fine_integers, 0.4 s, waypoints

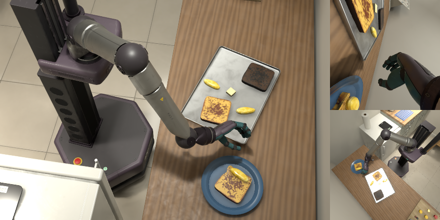R 702 -171 922, 83 -12 -55, 22 97 12, 38, tips 15 20 124, 21 74 125, 4 74 125, -13 74 121, -28 76 110. Base. Camera 629 -867 2355, -14 46 -88, 96 26 -2
70209,-17107,92226,3106,21260,-10,3830,1477,2049,12437,2088,7381,12525,389,7377,12546,-1283,7443,12147,-2768,7614,10952,0,0,0

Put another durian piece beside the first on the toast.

68089,-2584,89840,-945,22073,1748,4265,1462,1666,12435,2088,7581,12525,389,7577,12546,-1286,7682,12147,-2768,7814,10952,4,12,0
